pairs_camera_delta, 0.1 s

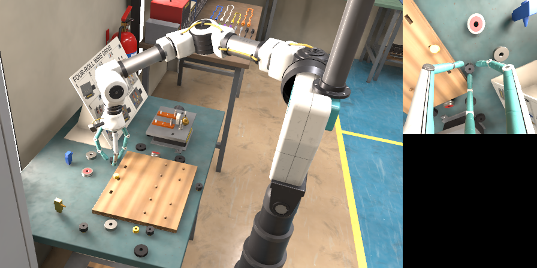R -312 88 1381, -13 81 57, -33 -58 75, 35, tips 0 -24 199, 20 12 199, -21 12 199. Camera 918, 12 -81 -57

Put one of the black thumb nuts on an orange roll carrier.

position x=+0 y=+0 z=+0 grip=-6 thumb thumb_x=+0 thumb_y=+5 thumb_z=+0 index index_x=-4 index_y=-2 index_z=+0 middle middle_x=+4 middle_y=-2 middle_z=+0
